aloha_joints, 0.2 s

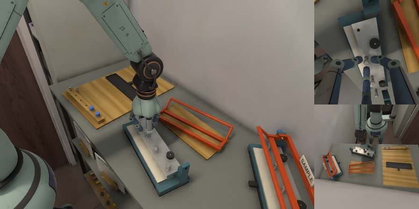R joints 12 25 119 1 31 43, 404 -91 85, -1 -1 -100, 56 -83 0, 23, tips 0 -20 146, 17 10 146, -17 10 147. Torso joints 304. Base. Camera 97 -504 614, 50 59 -63, 77 -63 3
[0.209, 0.437, 2.075, 0.019, 0.545, 0.754, 0.16, 0.000, -0.020, 0.146, 0.017, 0.010, 0.146, -0.017, 0.010, 0.147, 0.304, 0.000, 0.000, 0.000]

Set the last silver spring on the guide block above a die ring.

[0.209, 0.435, 2.075, 0.019, 0.547, 0.754, 0.17, 0.000, -0.019, 0.146, 0.017, 0.010, 0.146, -0.017, 0.009, 0.147, 0.304, 0.000, 0.000, 0.000]
